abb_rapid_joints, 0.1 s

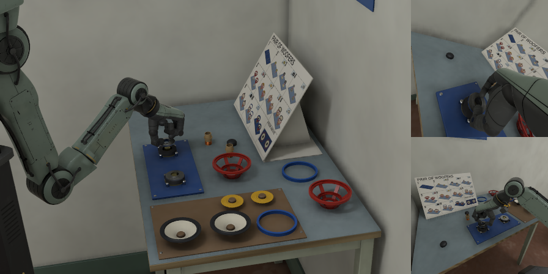R joints 19 4 119 -1 -84 1, 560 -148 46, 3 -1 -100, 94 -34 3, 12, tips 23 34 129, 24 77 131, 8 54 76, -13 51 67. Torso joints 590. Base. Camera -947 -1022 999, 79 39 -48, 42 -91 -5
MoveAbsJ [19.1,3.9,119.2,-0.6,-84.4,0.7], vmax, fine, tool0;
g_MoveTo 12.0;
Set_thumb [22.9,34.1,128.9];
Set_index [23.6,76.5,131.1];
Set_middle [8.3,53.7,76.3];
Set_ring [-13.5,50.7,67.3];
Set_torso [589.9];
Set_base [0.0,0.0,0.0];

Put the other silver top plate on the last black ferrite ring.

MoveAbsJ [19.2,3.7,119.0,-0.6,-84.0,0.7], vmax, fine, tool0;
g_MoveTo 0.0;
Set_thumb [21.8,39.0,126.7];
Set_index [24.5,70.2,128.5];
Set_middle [8.4,53.8,76.3];
Set_ring [-13.5,51.2,67.3];
Set_base [0.3,0.0,0.0];
